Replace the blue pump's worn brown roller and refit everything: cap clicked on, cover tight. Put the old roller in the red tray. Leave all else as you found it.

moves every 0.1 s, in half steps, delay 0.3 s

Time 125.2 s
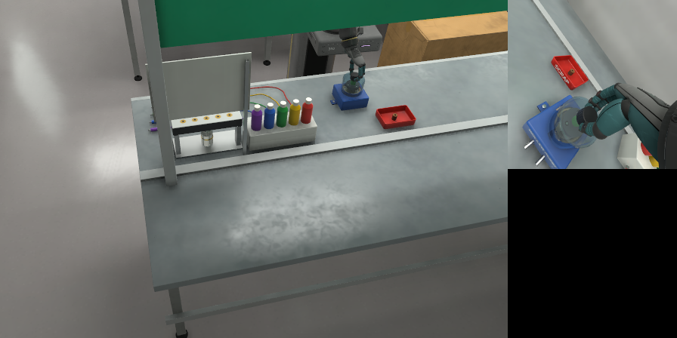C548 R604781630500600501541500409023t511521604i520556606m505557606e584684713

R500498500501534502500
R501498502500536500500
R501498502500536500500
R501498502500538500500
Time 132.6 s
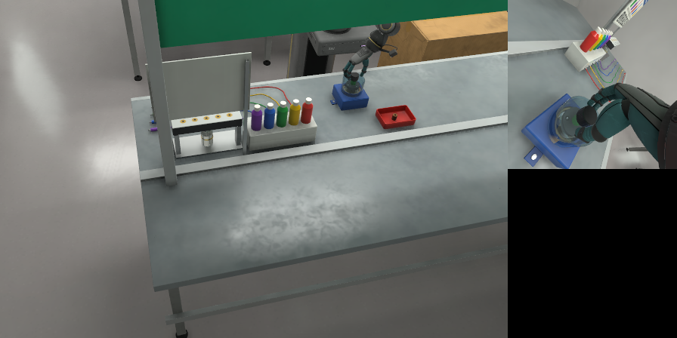C548 R604780630500600501405500467043t513511604i520567605m505567605e612689703

R499500498500504500500t500506500i500495500m500494500
R499500498500506500500t500511500i500489500m500489500
R499498498500508500500t500512500i500488500m500488500
R499498498500508500500t500511500i500488500m500489500
Rt500503499i500498499m500497499
R500500500500508500500t502517495i499493497m499492496
R500500500500516500500t503529489i498487495m499487493
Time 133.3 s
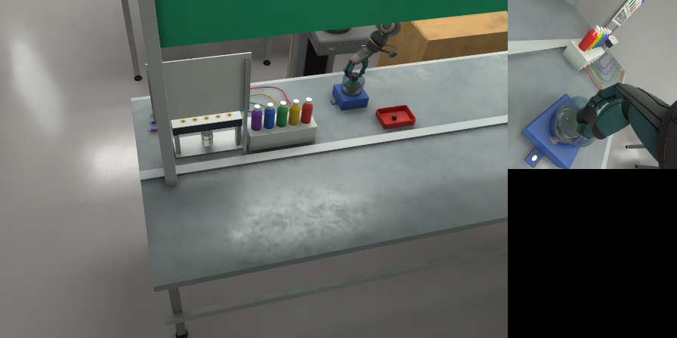C548 R604780630500600501405500470027t513519605i520559606m505559606e612689703

R500500500500526500500t504531487i498485495m499484493
R500498500500534500500t504529488i498484495
R500498500500540500500t505531487i497483495m500482493
R498498501500542500500m500482492
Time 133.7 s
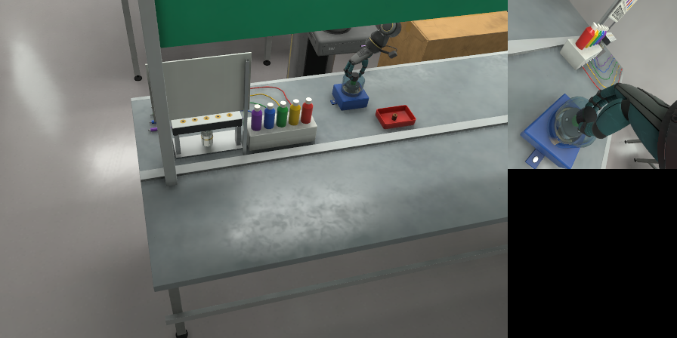C548 R604780630500600501403500475024t512521604i521557605m505558605e613690702

R498498501500540500500
R498498501500540500500t509531487m498481492
R500498503500540500500
R500498503500534500500t513531487
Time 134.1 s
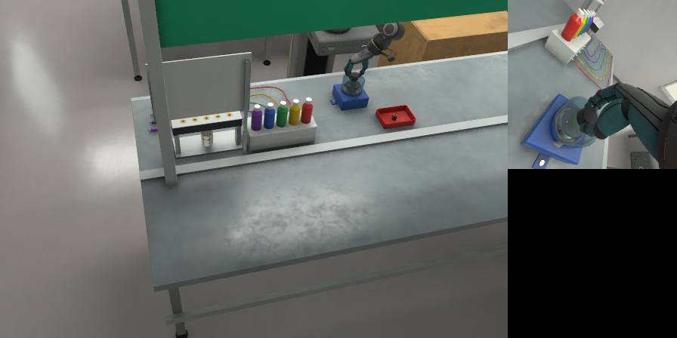C548 R604780629500600500400500497023t509522604i521556605m506559605e615692698

R501498504500524500500
R498498501500492500500t517531487
Rt519531486
R500498503
